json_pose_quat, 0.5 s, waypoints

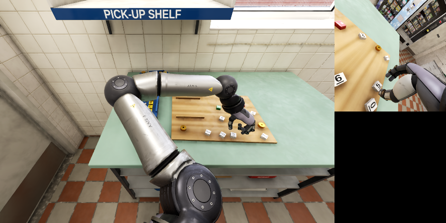R -43 -466 59, 0 0 -100, -100 -5 0, 31, tips 12 18 104, 20 61 105, 5 61 106, -9 34 55. Base. Head -67 45. Camera 82 -77 458, 28 -65 -70, -92 -39 0
{"arm": {"position": [-0.043, -0.466, 0.059], "rotation": [0.000, -0.725, 0.689, 0.002], "gripper": 0.031, "thumb": [0.012, 0.018, 0.104], "index": [0.020, 0.061, 0.105], "middle": [0.005, 0.061, 0.106], "ring": [-0.009, 0.034, 0.055]}, "base": [0.000, 0.000, 0.000], "head": [-1.168, 0.778]}

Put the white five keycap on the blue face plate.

{"arm": {"position": [-0.042, -0.467, 0.026], "index": [0.020, 0.062, 0.105]}}
